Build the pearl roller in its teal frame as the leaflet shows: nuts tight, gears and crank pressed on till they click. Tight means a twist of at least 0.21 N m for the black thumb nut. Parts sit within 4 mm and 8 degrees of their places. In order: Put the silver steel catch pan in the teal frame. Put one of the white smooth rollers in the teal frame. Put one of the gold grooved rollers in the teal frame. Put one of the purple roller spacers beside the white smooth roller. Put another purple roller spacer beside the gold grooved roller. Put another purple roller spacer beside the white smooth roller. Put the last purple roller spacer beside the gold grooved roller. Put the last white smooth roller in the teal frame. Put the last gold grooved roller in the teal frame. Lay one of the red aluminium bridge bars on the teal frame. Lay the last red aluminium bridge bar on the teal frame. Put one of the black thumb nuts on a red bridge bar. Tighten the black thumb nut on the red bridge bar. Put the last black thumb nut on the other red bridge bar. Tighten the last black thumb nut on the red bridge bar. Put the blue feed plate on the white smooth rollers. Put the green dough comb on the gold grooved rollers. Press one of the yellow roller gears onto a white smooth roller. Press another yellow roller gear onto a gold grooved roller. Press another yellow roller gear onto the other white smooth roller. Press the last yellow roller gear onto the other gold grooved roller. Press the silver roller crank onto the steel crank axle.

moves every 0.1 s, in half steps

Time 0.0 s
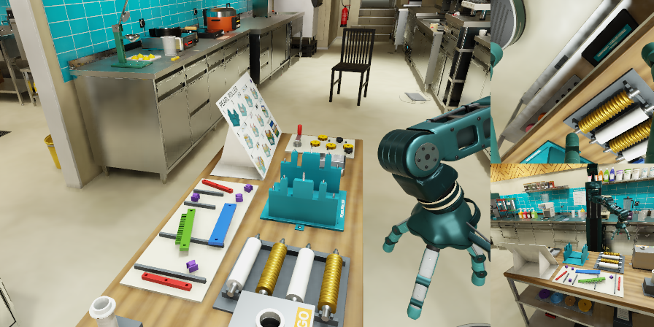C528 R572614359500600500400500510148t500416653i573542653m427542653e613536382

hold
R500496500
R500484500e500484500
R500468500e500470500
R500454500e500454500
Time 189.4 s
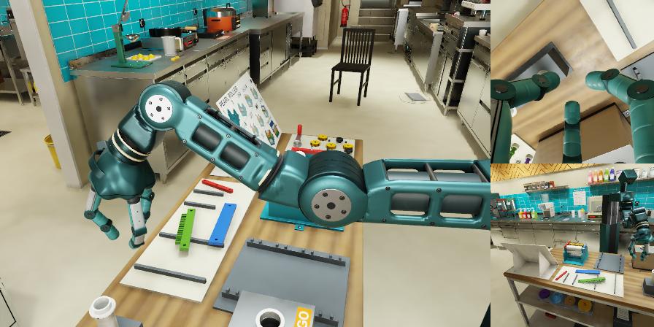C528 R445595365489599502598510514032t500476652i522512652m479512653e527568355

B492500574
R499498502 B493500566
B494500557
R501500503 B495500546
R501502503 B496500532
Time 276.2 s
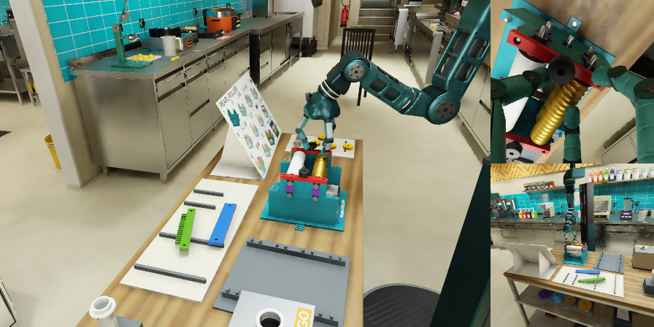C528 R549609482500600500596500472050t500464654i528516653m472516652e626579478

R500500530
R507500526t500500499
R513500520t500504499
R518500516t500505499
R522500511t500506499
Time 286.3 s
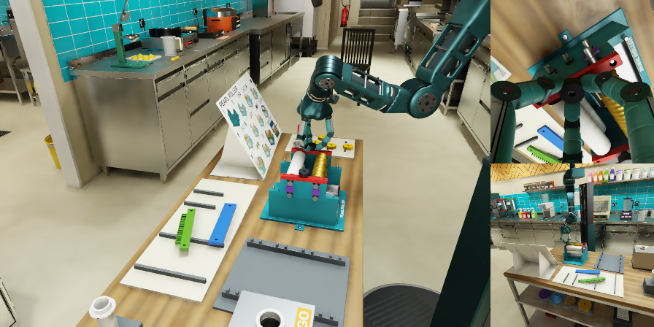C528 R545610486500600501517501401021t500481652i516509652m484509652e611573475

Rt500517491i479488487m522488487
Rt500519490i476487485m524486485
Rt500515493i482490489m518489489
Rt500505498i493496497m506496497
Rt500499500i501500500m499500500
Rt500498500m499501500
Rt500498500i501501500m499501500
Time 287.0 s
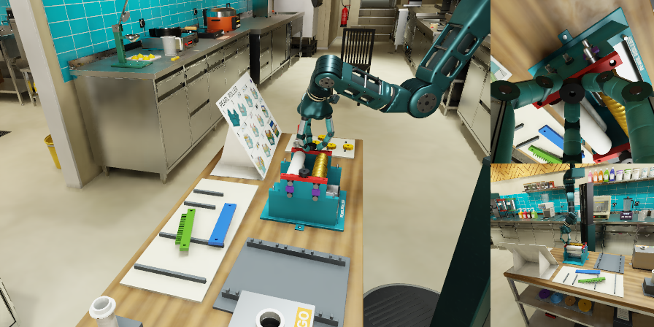C528 R545610486499600500517500401025t500479652i518510652m481511652e611573475

Rt500498500i502501500m499501500
Rt500497500i503502500m498501500
hold
Ri501501500
Rt500499500i501501500
Rt500499500m499501500
Ri501501500
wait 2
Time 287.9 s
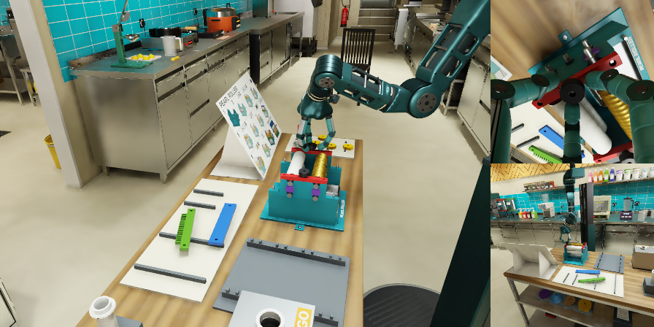C528 R545610486499600500517500401033t500475652i521512652m479512652e611573475

R499500498500460500500
R499500498500418500500
R503500501500398500500
R503500501500396500500
R503500501500398500500
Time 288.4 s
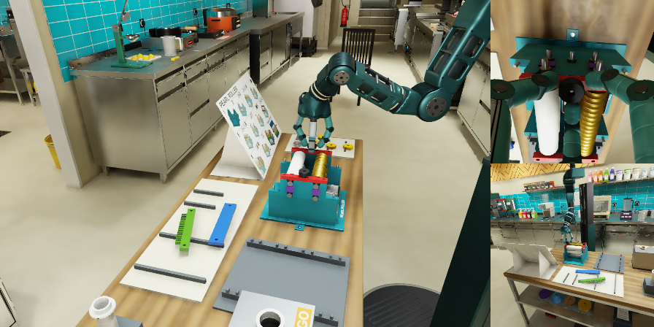C528 R545610486500600500579500439033t500475652i521512652m478512652e619577478

R500500500501404502500
R498500501501438502500
hold
hold
hold
hold
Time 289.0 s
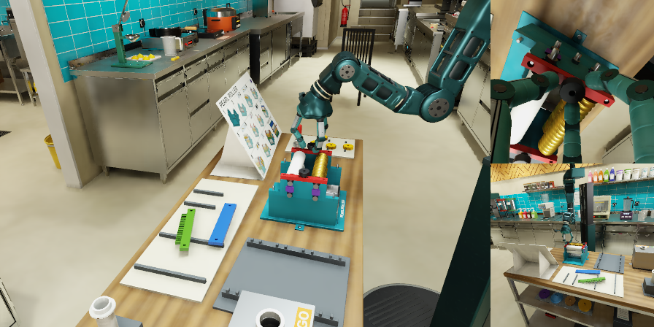C528 R545610486500600501596500471033t500475652i521512652m478512652e623578480

Rt500502500i498499500m502499500
Rt500504500i496498500m504498500
Rt500504500
Rt500504500i496498500m504498500
Rt500504500i496498500m504498500
Rt500499500i501500500m504498500
Rt500503499i495497498m504497498
Rt500511495i486492492m514492492
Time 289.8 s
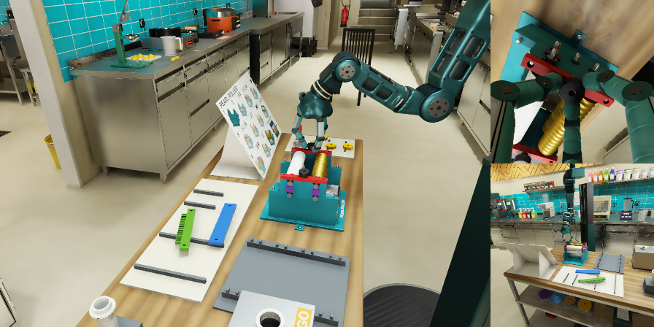C528 R545610486500600501596500471024t500479652i518510653m483510653e623578480

Rt500516493i481489489m518490489
hold
R500498500498504501500i483490491
R500498500498530501500
R500498500500560500500m516491491
R500498500502574499500
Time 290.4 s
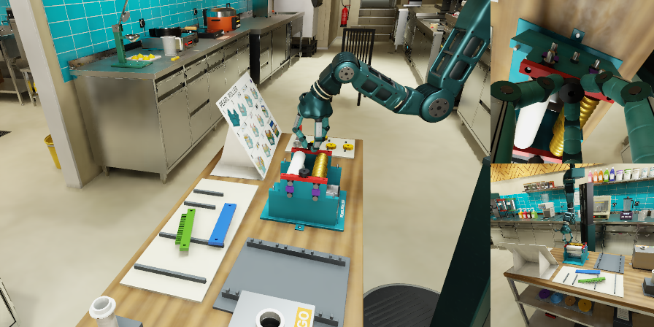C528 R545610486500600500588500452021t500481652i516509652m484509652e622578479

R500498500500578500500t500516492i481489489m519489489
R500498500500578500500t500518491i479487487m521488487
R501498502500578500500t500520490i477486486m523486485
R501498502500578500500
R501498502500574500500i478487486
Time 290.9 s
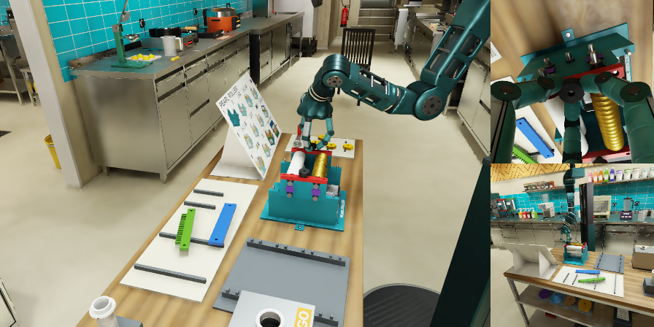C528 R545610486499600500537500407020t500481652i516509651m484509652e614575476

R499498503500548500500i478487486
R501498502499520498500
R501498502499506498500
R503498501
Rt500514493i482489490m517489490
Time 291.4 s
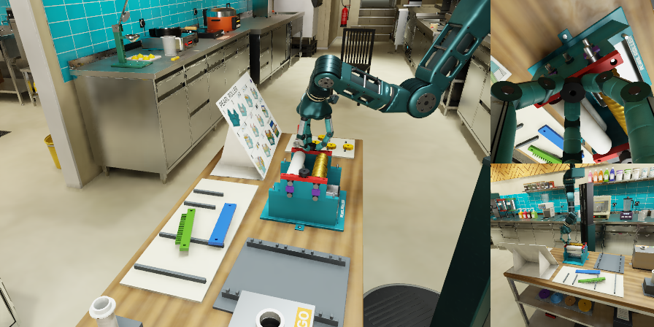C528 R545610486500600500517500401020t500482652i517510652m485509652e611573475

Rt500505498i493496497m506496497
Rt500499500i499500500m499500500
Rt500498500i501500500m499501500
Rt500498500i501501500m499501500
Rt500498500m499501500
